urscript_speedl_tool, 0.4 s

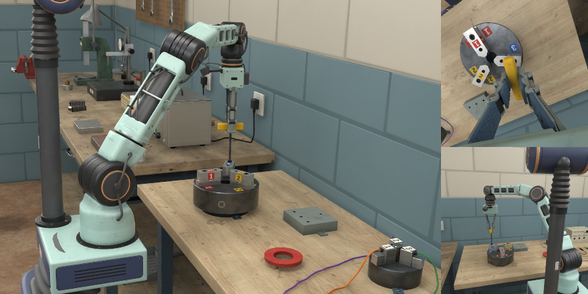R 44 445 1855, 1 100 0, -14 1 99, 16. Base. Camera 690, 1 27 96, 100 -3 0

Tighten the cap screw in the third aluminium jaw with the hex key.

speedl(in_tool([-0.001, -0.002, 0.003, 0.02, 0.00, 1.94]), a=5)
rq_move(255)
set_base([0.000, 0.000, 0.000])
